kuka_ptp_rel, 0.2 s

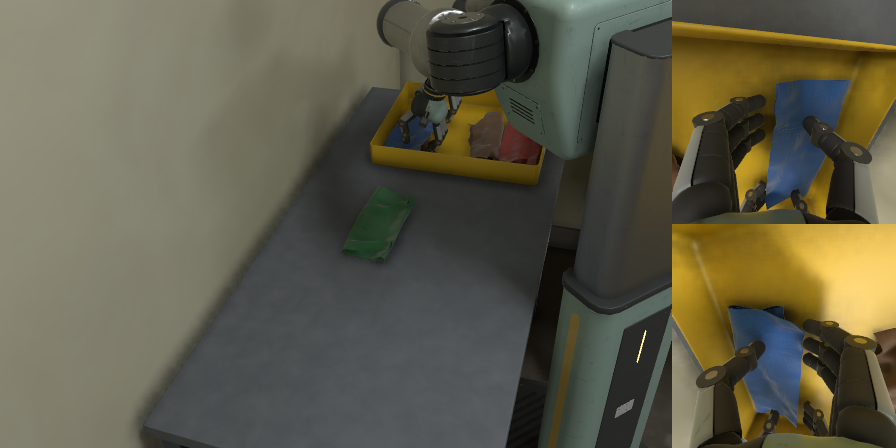R joints 83 15 -122 54 -42 11 -83, 700 -137 38, 20 17 -97, -73 -63 -26, 44, tips 0 -31 145, 23 30 147, 0 30 146, -23 30 146. L joints 79 -10 -117 52 -68 -8 17, 596 -20 34, 19 17 -97, 73 63 26, 44, tips 0 32 145, 23 -29 147, 0 -30 147, -23 -30 147. Torso joints 821. Base. Camera -732 843 998, 72 -33 -61, -47 -88 -7

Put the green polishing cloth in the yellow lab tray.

R: PTP_REL {A1 0.05, A2 -2.08, A3 -0.96, A4 -2.89, A5 -2.25, A6 2.20, A7 -0.27}
R: GRIP(45.2)
L: PTP_REL {A1 -0.15, A2 0.41, A3 0.80, A4 -1.06, A5 0.23, A6 2.26, A7 -1.64}
L: GRIP(45.3)
